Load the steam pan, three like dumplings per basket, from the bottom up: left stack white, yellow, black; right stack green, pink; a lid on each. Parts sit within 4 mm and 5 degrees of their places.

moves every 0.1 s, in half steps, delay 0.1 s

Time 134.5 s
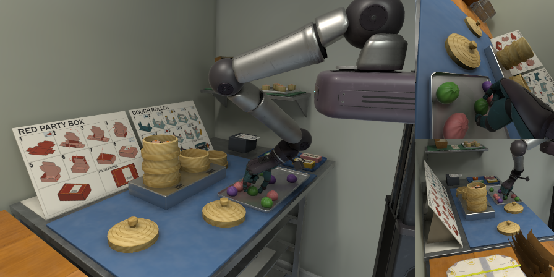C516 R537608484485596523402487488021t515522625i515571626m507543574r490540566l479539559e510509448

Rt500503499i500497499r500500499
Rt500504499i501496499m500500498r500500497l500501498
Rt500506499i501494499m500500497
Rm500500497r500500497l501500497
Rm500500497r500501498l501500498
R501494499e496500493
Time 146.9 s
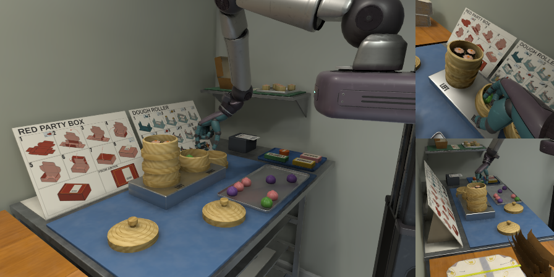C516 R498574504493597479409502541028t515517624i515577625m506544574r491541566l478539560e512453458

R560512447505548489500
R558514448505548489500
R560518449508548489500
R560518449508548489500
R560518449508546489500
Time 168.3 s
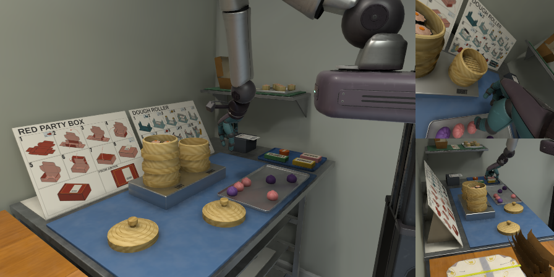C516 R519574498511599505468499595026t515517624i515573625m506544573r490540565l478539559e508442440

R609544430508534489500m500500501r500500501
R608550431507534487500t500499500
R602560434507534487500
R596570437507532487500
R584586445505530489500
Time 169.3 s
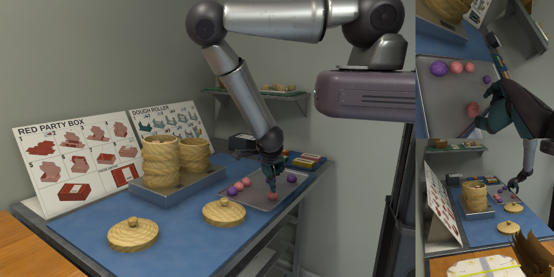C516 R552601476527596506506492600028t515517624i515577625m506544574r490540566l479539560e497480422

R504530499e501532487
Re501518490
hold
hold
R501500501
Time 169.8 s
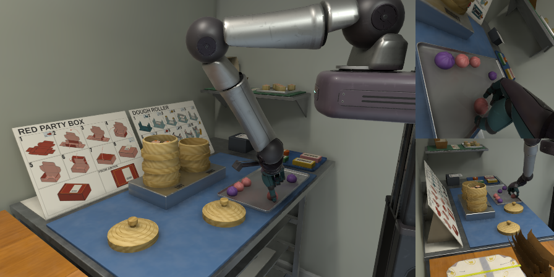C516 R553608476527596506506492600028t515517624i515577625m506544574r490540566l479539560e497487420

hold
hold
hold
R500500503
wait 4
Rt500505500i500496500
hold
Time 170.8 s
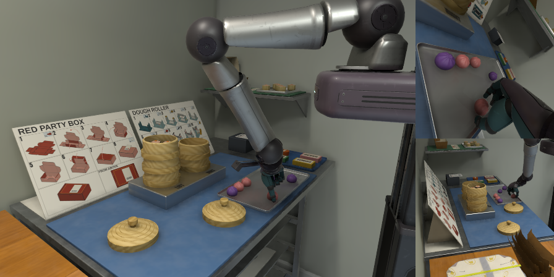C516 R552608476527596506506492600028t515517624i515577625m506544574r490540566l479539560e497487421

Ri500496500
Rt500504500i500496500
hold
Rt499500500i500499500
Rt500502500i500497500m500500498r500501498l500500498
Rm500500497r500500497
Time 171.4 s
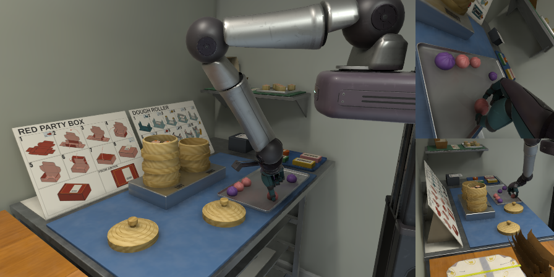C516 R552608476527596506506492600021t515522624i515573625m506544574r490540566l479539560e497487421

Rt501504499i500496499m500500497r500500497l500500497
Rt500505499i500495499m500500497r500500497
R503492500m500500497r500501498l500501498
R503480500
R500454503r500501499
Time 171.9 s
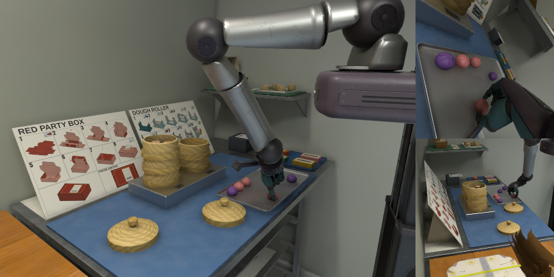C516 R552607476527596506506492600020t515523624i515571625m506544569r490540562l479540556e497486421

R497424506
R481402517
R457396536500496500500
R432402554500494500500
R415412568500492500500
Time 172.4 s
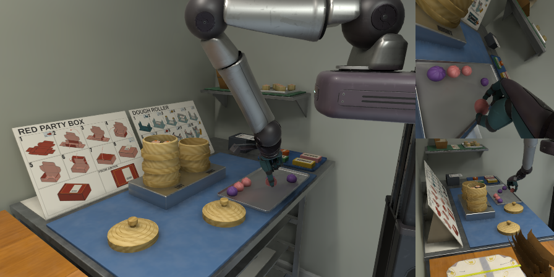C516 R549593478527596506505492600019t515523624i515571625m506544568r490541561l479540555e497472420

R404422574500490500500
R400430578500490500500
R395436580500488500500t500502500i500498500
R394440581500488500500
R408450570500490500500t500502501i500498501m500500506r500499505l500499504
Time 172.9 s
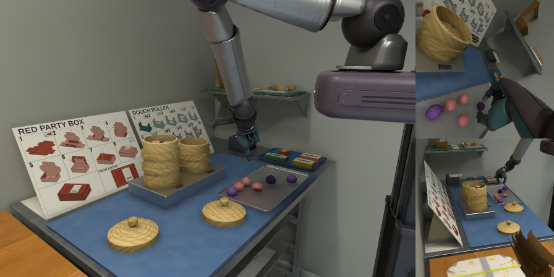C516 R530577493527596508499492600014t515527624i516567625m506543568r490541561l479540555e498460411

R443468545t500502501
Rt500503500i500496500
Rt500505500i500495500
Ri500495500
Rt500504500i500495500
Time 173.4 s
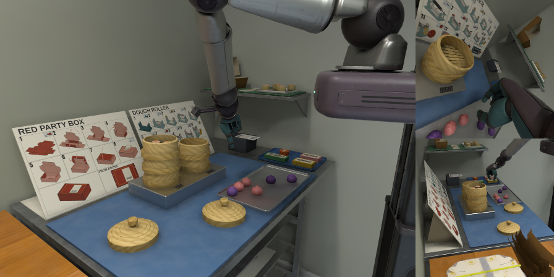C516 R518571502526596509494492600007t515532624i516563626m506543574r490540566l478539559e498462407

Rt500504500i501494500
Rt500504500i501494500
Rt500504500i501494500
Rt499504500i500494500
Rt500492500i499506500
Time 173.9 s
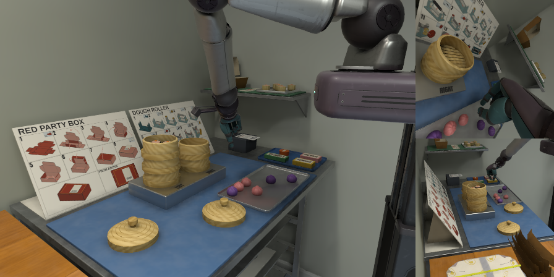C516 R518571502526596509494492600000t515537624i517555626m506543574r490540566l478539559e498462407

Rt500479500i499523500
Rt500480500i499523500
hold
hold
hold
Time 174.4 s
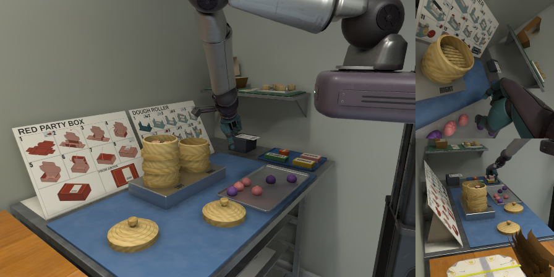C516 R518571502526596509494492600027t515518625i515576626m506544574r490540566l478539559e498462407

hold
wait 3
R515512490
R532528478500498500500
R554552464500496500500
R571570452500494500500
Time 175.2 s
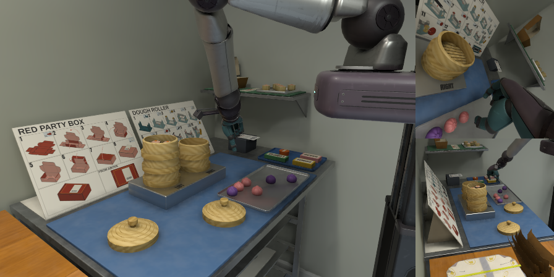C516 R521574500526596509494492600029t515517624i515577626m506544574r490540566l478539559e498462408

R578582445500492500500
R580590441499490501500
R574598443500490503500
R568602449500490503500
R550598462
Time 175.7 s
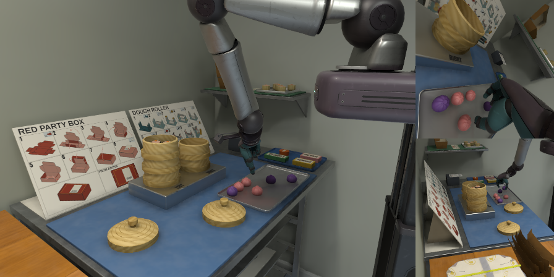C516 R536591489526596511488492599029t515517624i515577626m506544574r490540566l478539559e498466424

R532586475
R517568488
R507550496
R503530500
hold
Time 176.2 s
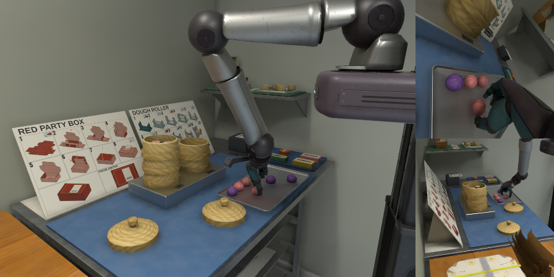C516 R541607485525596512486492599029t515517624i515577626m506544574r490540566l478539559e498484429

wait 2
R503500500
hold
Rt500507500i499494500
hold
Rt500506500i500493500
Rt500501500i500492500
